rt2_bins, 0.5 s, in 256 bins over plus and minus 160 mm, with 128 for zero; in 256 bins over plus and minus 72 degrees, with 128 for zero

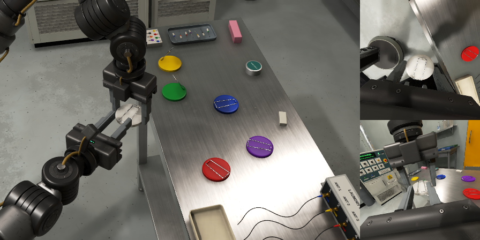R 472 303 152, -4 100 -9, 100 4 0, 33. L 471 351 136, 0 0 -100, 100 4 0, 68. Camera 922 -295 948, -31 61 -73, 87 50 5

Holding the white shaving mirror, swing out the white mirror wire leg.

0 128 132 120 128 128 128 179 128 128 128 128 128 128 120
